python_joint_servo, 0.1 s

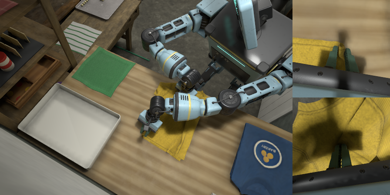R joints 112 23 -89 116 81 -91 92, 406 -46 17, 1 1 -100, -1 100 1, 4. L joints 116 -13 -94 33 69 -71 -119, 705 -39 17, 40 7 -91, 17 -99 0, 19. Torso joints 340. Base. Camera 931 161 991, -34 -32 -89, -74 67 4
right.servo_j([1.956, 0.408, -1.545, 2.023, 1.410, -1.588, 1.600])
right.gripper.move(0.004)
left.servo_j([2.028, -0.233, -1.648, 0.573, 1.200, -1.246, -2.080])
left.gripper.move(0.019)
torso.move(0.340)
base.move(0.000, 0.000, 0.000)

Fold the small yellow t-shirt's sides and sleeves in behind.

right.servo_j([1.952, 0.407, -1.549, 2.019, 1.410, -1.588, 1.598])
right.gripper.move(0.007)
left.servo_j([2.025, -0.211, -1.646, 0.605, 1.200, -1.245, -2.071])
left.gripper.move(0.014)
